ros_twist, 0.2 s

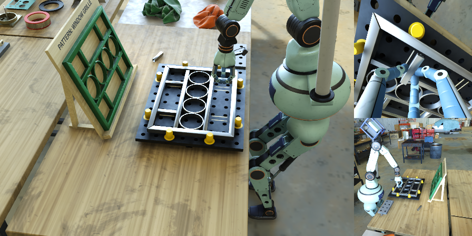R 280 105 91, 1 -1 -100, 0 100 -1, 10, tips 0 -18 147, 6 9 143, -6 9 142. Base. Camera 270 1486 1098, 11 -74 -67, -99 -14 -1

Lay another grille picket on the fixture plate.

twist: {linear: {x: -0.001, y: 0.003, z: -0.033}, angular: {x: 0.00, y: 0.00, z: 0.00}}
gripper: {position: 0.000}
thumb: {thumb_x: 0.000, thumb_y: 0.000, thumb_z: 0.000}
index: {index_x: 0.000, index_y: 0.000, index_z: 0.000}
middle: {middle_x: 0.000, middle_y: 0.000, middle_z: 0.000}
cmd_vel: {linear: {x: 0.000, y: 0.000}, angular: {z: 0.00}}
